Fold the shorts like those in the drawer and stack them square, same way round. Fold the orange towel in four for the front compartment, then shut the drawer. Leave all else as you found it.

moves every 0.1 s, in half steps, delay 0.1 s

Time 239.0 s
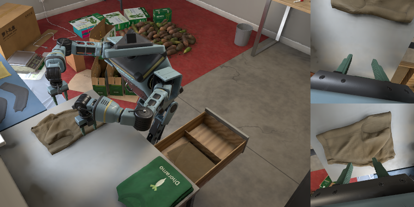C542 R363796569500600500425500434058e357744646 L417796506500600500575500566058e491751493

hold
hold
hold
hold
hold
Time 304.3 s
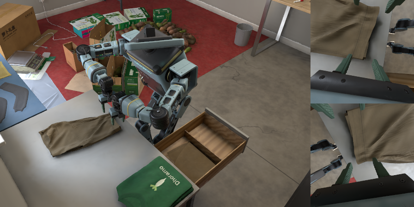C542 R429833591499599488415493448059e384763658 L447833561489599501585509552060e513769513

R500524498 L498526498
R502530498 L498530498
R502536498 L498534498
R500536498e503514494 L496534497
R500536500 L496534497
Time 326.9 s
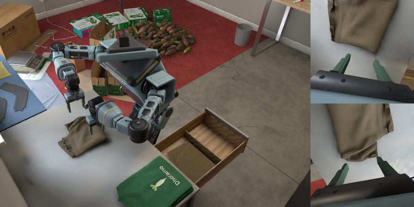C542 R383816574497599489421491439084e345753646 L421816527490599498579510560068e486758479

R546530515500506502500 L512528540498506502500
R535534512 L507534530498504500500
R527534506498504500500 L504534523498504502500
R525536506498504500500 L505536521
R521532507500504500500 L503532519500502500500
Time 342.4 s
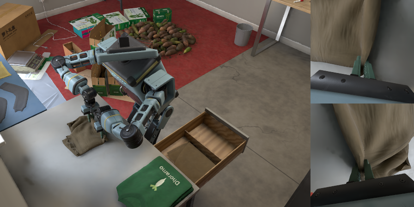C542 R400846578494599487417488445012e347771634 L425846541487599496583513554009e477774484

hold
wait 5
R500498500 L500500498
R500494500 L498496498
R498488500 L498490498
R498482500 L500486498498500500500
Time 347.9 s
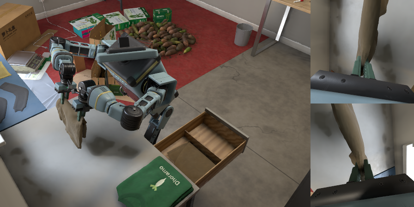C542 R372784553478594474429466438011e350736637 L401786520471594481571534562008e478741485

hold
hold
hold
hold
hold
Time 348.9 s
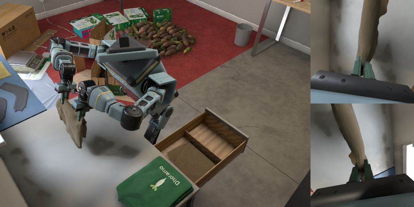C542 R372784553478594474429466438011e350736637 L401786520471594481571534562008e478741485

hold
hold
hold
hold
hold
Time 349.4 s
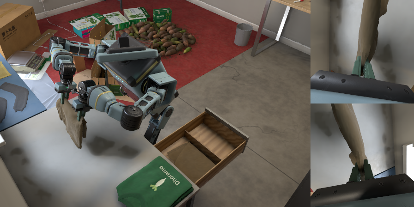C542 R372784553478594474429466438011e350736637 L401786520471594481571534562008e478741485

hold
B497500500
B491500500
B483500500
B475500500
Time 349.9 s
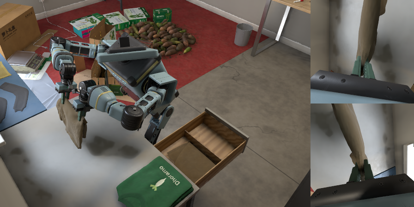C542 R373784554478594474429466438011e351736638 L403786521472594481571534562008e479741486

B466500500
B458500499
B452500499
B446500499
B440500500
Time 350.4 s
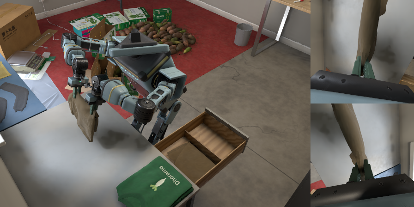C542 R389784569478594474429466438011e366736650 L419786535471594481571534562008e493741498

B436500500
B433500499
B430500499
B429500499
B429500499
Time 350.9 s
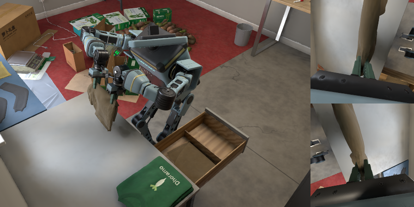C542 R416784592478594474429466438011e392736674 L445786559471594481571534561008e519741521

B429500499
B431500500
B434500500
B438500499
B443500499
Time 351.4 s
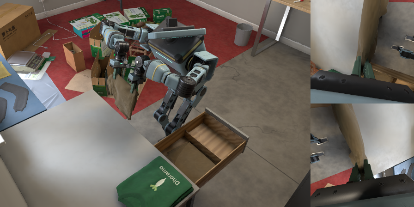C542 R444784617477594474429466439011e420736698 L473785583471594481571534561008e547741546

B448500499
B454500500
B462500500
B470500500
B478500499
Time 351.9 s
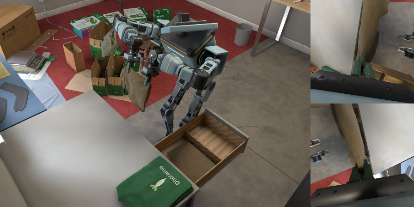C542 R463783634477594474429466439011e440736716 L492785600471594481571535561008e567741563

B486500500
B494500500
B496504500
B491510500
B484518500
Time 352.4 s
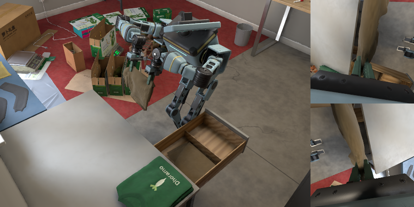C542 R467784637478594474428466439011e446736720 L496786603471594481571534561008e573741567

B478524500
B473529500
B470532500
B469534500
B470533500
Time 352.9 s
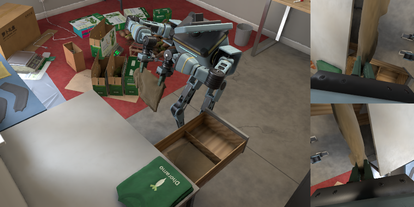C542 R487784634477594474429466439011e464736718 L516786600471594481571534561008e590741565

B472530500
B476526500
L496500499500500500500 B481521501
L496500499 B487514501
B494507500
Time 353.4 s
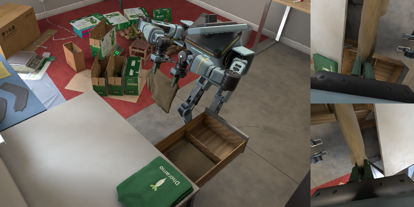C542 R507784632477594474429466439011e484736715 L536785598471594481571534561008e611741562

B499503499
B501503500
B500506500
B500510500
B500514500
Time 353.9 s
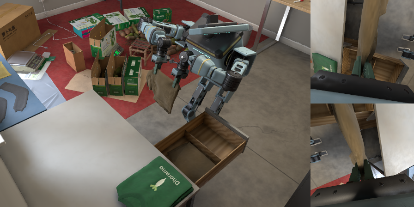C542 R508784630478594474429466439011e487736714 L537786596471594481571534561008e614741561

B500518500
B499521500
B500524500
B500526501
B500528501
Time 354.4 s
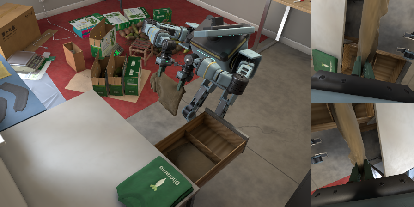C542 R515784622477594474429466439011e494736707 L545785588471594481571534561008e621741554

B500531500
B500533500
B500535500
B500536500
B500537500
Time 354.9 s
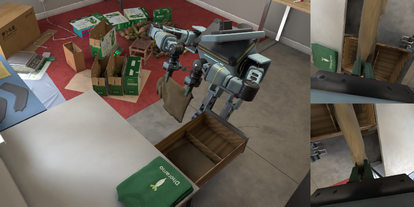C542 R527784609477594474429466439011e505736694 L556786575471594481571534561008e632741541

B500538500
B500539500
B500540500
B500540501
B500540501
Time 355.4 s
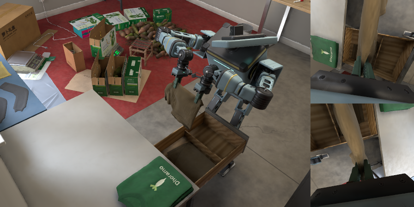C542 R540784593477594474429466439011e518736678 L570786559471594481571534561008e645741525

B500539500
B500538500
B500537500
B500536500
B500534500
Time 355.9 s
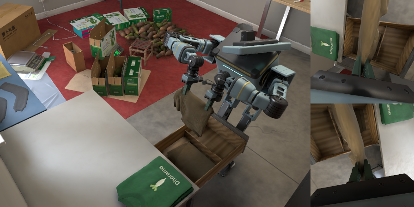C542 R554784577477594474429466439011e532736662 L584786543471594481571534561008e659741509

B500532500
B500530500
B500528500
B500525501
B500522501
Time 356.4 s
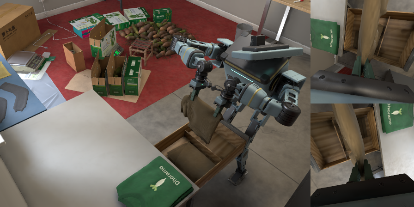C542 R565784565477594474429466438011e543736649 L594786531471594481571534561008e670741497

B500519500
B500517500
B500513500
B500510500
B500506500
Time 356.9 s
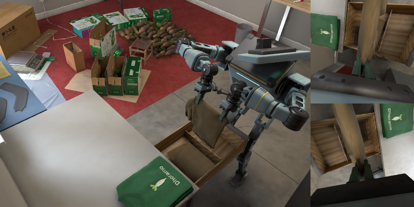C542 R571784557477594474429466438011e549736642 L601786524471594481571534562008e677741489

hold
hold
hold
hold
hold
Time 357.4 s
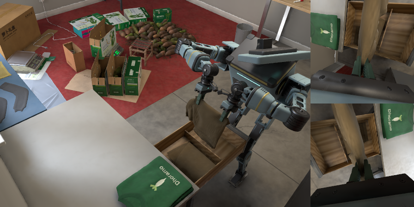C542 R571784557478594474429466438011e550736641 L601786523471594481571534562008e678741488

hold
hold
hold
hold
hold
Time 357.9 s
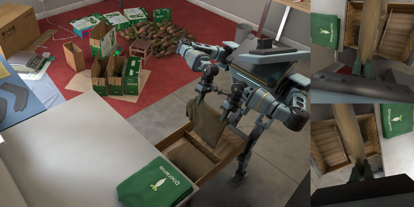C542 R571784557478594474429466438011e550736641 L601786523471594481571534562008e678741488

R497500495 L497500495
R491502492 L491502492
R488502488 L488504488
R484502485498500502500 L484504485498500502500
R483504481 L482504483
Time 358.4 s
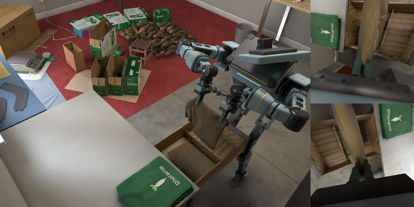C542 R569784555477594474429466438011e550737640 L599786521471594481571534562008e677742488

R479504480 L481504481498498502500
R475504478499500504500 L475506478498498502500
R474506474 L474506476
R472506471497500504500 L470508471496500501500
R469506469 L469508469
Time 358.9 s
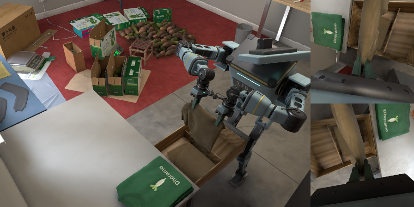C542 R563786549476593474430464439011e551738636 L593788515471593479570536561008e675744489

R467506466497500504500 L467508468496498501500
R465508464e505502481 L465508466e483502507
R465506464497498504500 L463508464498498502500e485502508
R465506466 L463508466497498504500e485504508
R465508466497500504500 L465510466495500503500
